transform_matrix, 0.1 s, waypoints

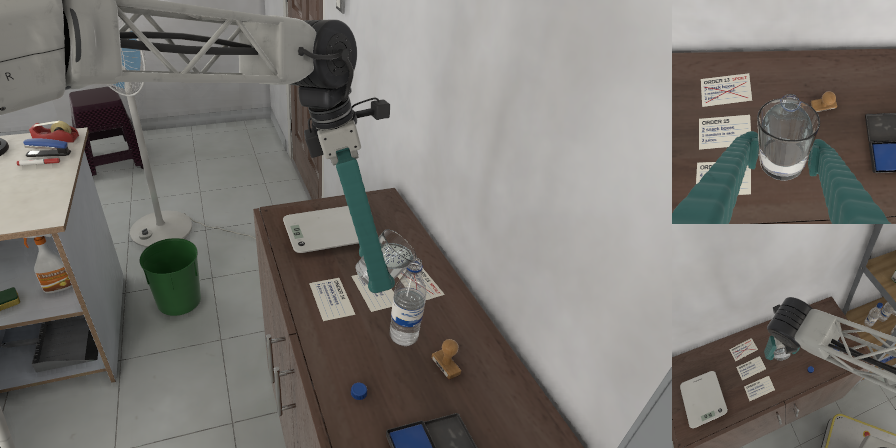R 690 -232 217, 17 -22 -96, -81 -59 0, 73. Camera 23 -495 829, 71 37 -59, 48 -88 2
matrix: 0.567 -0.807 0.165 0.690 -0.776 -0.590 -0.223 -0.232 0.277 -0.002 -0.961 0.217; gripper: 0.073

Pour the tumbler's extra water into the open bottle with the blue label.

matrix: 0.570 -0.807 0.151 0.691 -0.780 -0.590 -0.210 -0.233 0.259 0.003 -0.966 0.219; gripper: 0.064
